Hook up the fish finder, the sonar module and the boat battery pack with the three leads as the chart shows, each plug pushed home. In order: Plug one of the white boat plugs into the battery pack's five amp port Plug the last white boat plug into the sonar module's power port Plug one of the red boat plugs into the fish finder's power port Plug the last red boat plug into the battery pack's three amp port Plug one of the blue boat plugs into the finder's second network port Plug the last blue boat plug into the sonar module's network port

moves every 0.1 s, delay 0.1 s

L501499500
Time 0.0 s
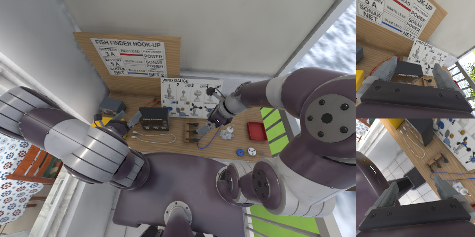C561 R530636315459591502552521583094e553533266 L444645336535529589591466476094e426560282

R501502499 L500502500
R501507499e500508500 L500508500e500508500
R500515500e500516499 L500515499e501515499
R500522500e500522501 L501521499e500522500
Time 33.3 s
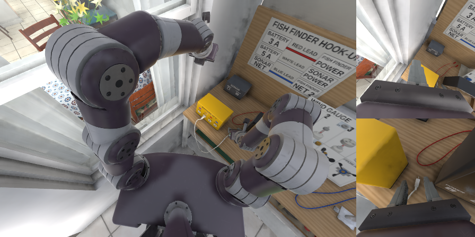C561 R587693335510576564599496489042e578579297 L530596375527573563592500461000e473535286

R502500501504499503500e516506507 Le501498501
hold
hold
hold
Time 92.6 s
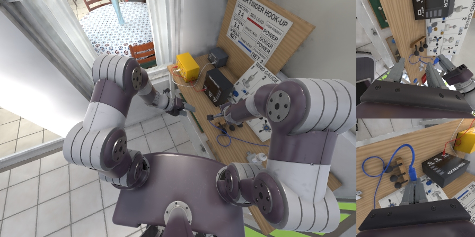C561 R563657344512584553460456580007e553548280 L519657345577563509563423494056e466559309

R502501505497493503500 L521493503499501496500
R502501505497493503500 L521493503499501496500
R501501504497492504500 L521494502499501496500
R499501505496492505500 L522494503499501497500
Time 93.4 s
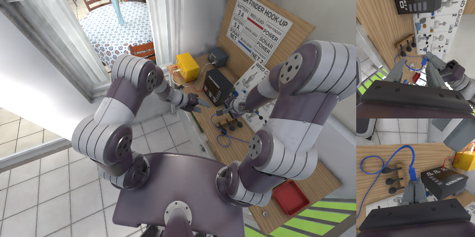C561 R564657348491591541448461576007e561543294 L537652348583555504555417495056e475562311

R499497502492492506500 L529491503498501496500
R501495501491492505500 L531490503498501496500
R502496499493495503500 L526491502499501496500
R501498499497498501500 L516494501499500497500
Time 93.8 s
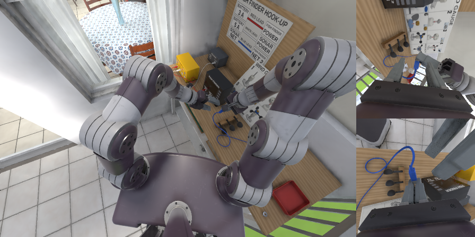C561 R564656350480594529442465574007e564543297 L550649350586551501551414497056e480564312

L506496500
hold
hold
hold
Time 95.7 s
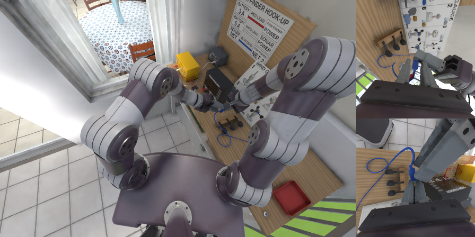C561 R564654349480594528442466574007e564542295 L556650345588548501548413496028e484565311

L503502493
hold
hold
hold
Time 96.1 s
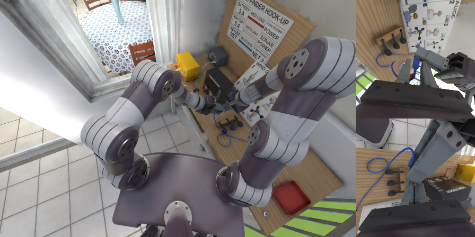C561 R564654349480594528442466574007e564542296 L557651343587548501548413496028e485565310

L499499499500500499472
hold
L499499500
hold
hold
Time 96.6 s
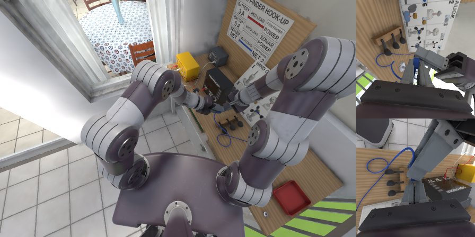C561 R564654349480594528442466574007e564542296 L557651343588548501548412496015e485565310

hold
R499499499500500500521
hold
hold
hold
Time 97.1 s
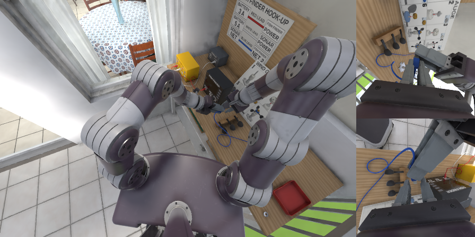C561 R564654349480594528442466574028e564542296 L557651343588548501548412496015e485565310

L498498497
L496497495
L492498494501501501500
L488499494503501501500
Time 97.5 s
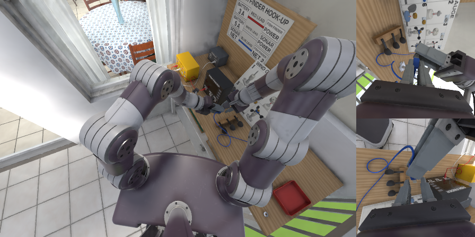C561 R564654349480594528442466574028e564542296 L556650342588548501548412496015e485565309

L486504499507502503500
L487512507511504506500
R499499499 L490520517515506508500
L494528526518507510500
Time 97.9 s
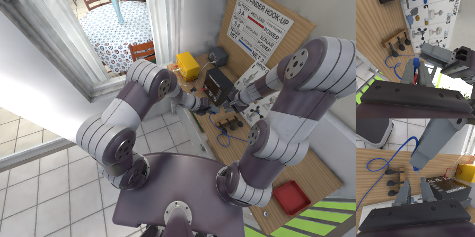C561 R564654350480594528442466574028e564542296 L551654344585553503553417482015e483564309

L498531531521508511500
L500532532522508511500
L502532533522508510500
L503530533523509510500
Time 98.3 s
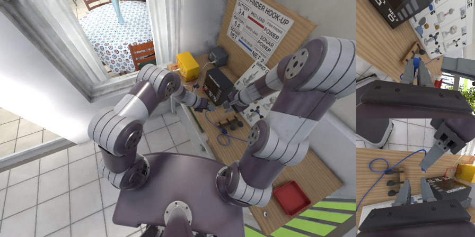C561 R564654349480594528442466574028e564542295 L550668357576564510560435453015e485573315

L504529533523509510500
L504529534523509509500
L505528534523509508500
L505527533523509507500
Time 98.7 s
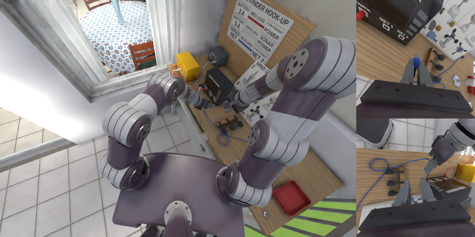C561 R564654349480594528442466574028e564542295 L552681372569569521558464427015e489585321

L505525531521508506500
L504522528519507506500
L502516522516506504500
L502510515512504503500
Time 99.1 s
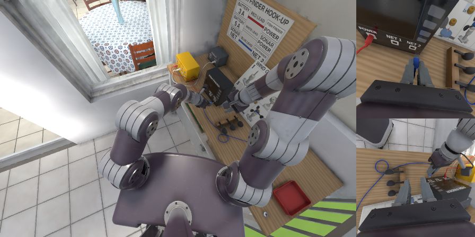C561 R564654349480594528442466574028e564542295 L554692385566568532550492414015e492601325

L501505508507502501500
hold
hold
L499499499
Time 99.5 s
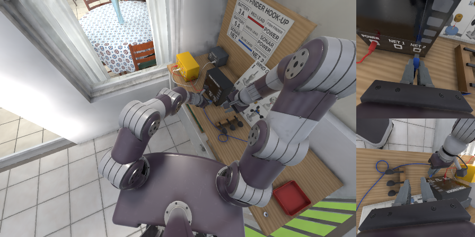C561 R564654349480594528442466574028e564542295 L555694388566566535547500412015e492607325

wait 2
R500499502501501500500
R500498506502503501500
R501496511504505501500
R502495516505507501500
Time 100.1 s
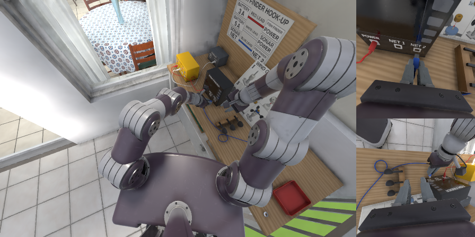C561 R564654351480593529444464575028e564542296 L555694388566566535547500412015e492607325

R504494520506509502500
R506492524508511502500
R509491527509513502500
R512490529509516502500
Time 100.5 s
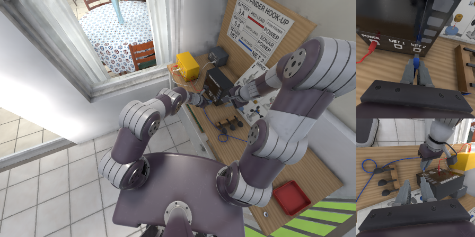C561 R566652359482590540455457578028e565543297 L555694388566566535547500412015e492607325

R516490530509518502500
R518489530509519503500
R521489529509521503500
R524490526508523503500
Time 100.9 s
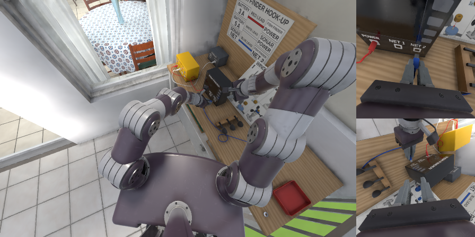C561 R572648372490584554477446581028e565545300 L555694388566566535547500412015e492607325

R525491523507524503500
R525492519506525505500e501507506
R523495515504525506500
R522498511503525508500
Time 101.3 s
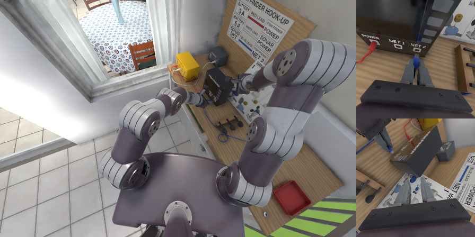C561 R583646382506578562509438578028e566547303 L555694388566566535547500412015e492607325

R517500508502524509500e502507508
R513502506501524511500e502507508
R507505504500522513500e503507508
R502506503501520515500e503507508
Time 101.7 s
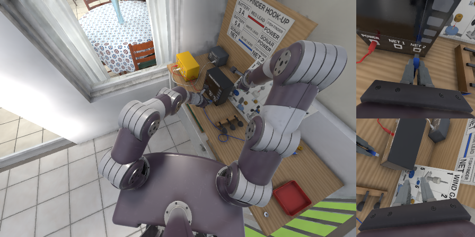C561 R590646386517579559544440567028e566550306 L555694388566566535547500412015e492606325

R496506504501519516500e502507508
R491506505501517518500
R487505507502514519500
R484502510504512519500
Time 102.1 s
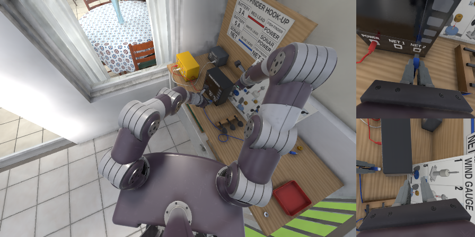C561 R589649389514583555574455550028e567553309 L555694388566566535547500412015e492606325

R483499512505511518500e502506506
R482496513505510517500e501505505
R483495513506508517500e501505505
R484493514506507515500e502505505
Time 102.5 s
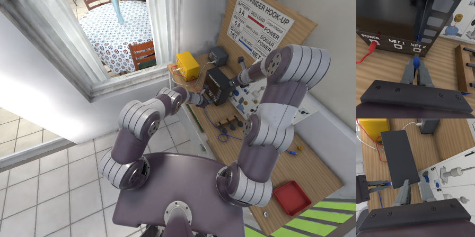C561 R582650394501581558591475533028e567555311 L555694388566566535547500412015e492606325

R487492514506506513500e501504504
R488492512506505512500e502504503
R491491510506504510500e502503503
R493492508505503508500e501502502
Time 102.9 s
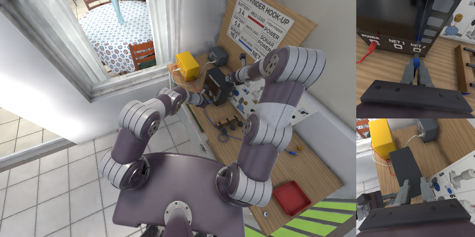C561 R576648400491575565597492523028e568557313 L555694388566566535547500412015e492606325

R495494505503502505500e501502502
R497496503502501503500e501502502
Re501502501
Re501502501
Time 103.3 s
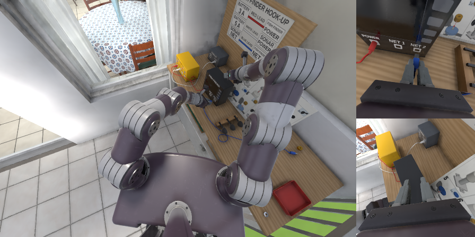C561 R574646403487571569598500519028e568558313 L555694388566566535547500412015e492607325

Re500501501
Re500501501
hold
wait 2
R498500499 L500499500
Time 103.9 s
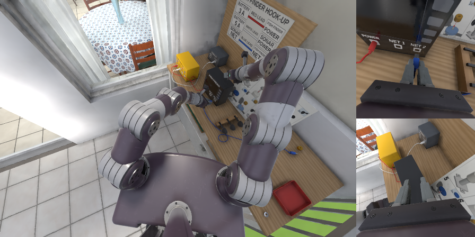C561 R574645403486571569598500519028e568557313 L555694388566566535547500412015e492607325

R498502499 L502500501
R499504498 L503501501
R499505498 L502501501500499500500
R499504498
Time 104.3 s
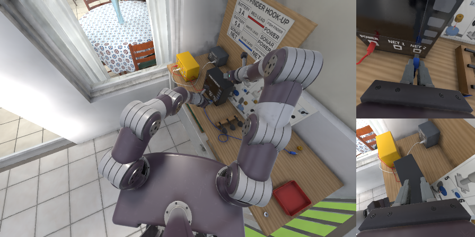C561 R574647403486571569598500519028e568558314 L556694389566566535547500412015e492607325

R498504498
R498504499
R499504499
R499504499
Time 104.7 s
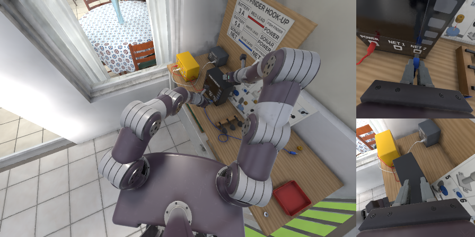C561 R574649403486571569598500519028e568559315 L556695389566566536548500412015e493608325

R499504498
R499504498
R499504498
R499504499
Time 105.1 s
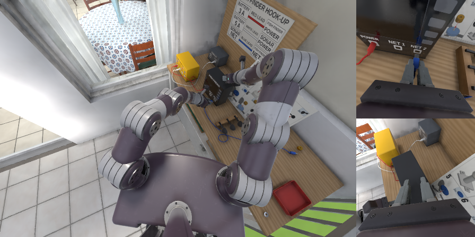C561 R574651403486571569598500519028e568560315 L556695389566566536548500412015e493608325

R498504499
R498504499
R499504498
R499504498
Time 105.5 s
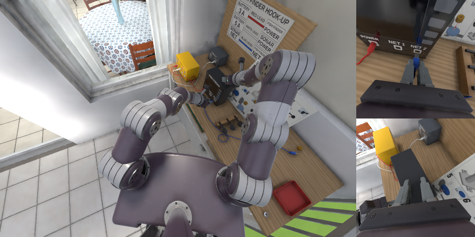C561 R574653403486571569598500519028e569561316 L556695389566566536548500412015e493608325

R499504498
R498505499
R498504499
R498505499500501501500
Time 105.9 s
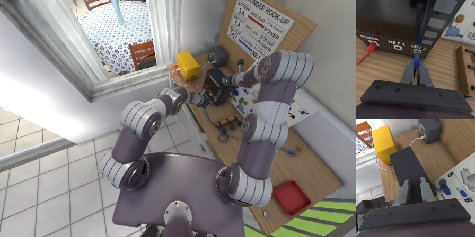C561 R574655403487571570598500519027e569563318 L556694389566566536548500412015e493608325

R499499499500500500500
hold
hold
hold
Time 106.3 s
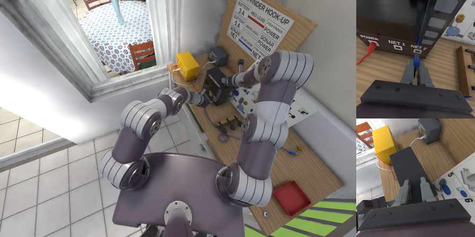C561 R574655402486570570598500519028e569563317 L556695389566566536548500412015e493608325

hold
hold
R499502499
R499504499
hold
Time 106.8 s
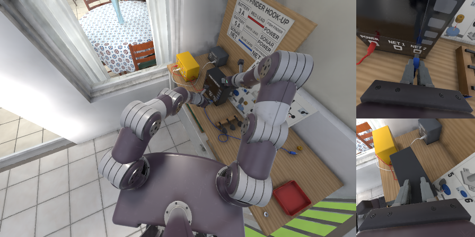C561 R574655403486570570598500519028e569563318 L556694389566566536548500412015e493608325

R499505499
R499505499499501500500
hold
hold
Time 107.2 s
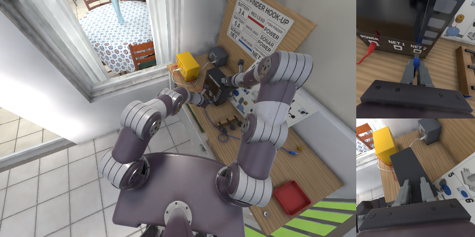C561 R574655403486570570598500519028e569563318 L556694389566566536548500412015e493608326

hold
L501499501
L503499502
L504500502
L505499502
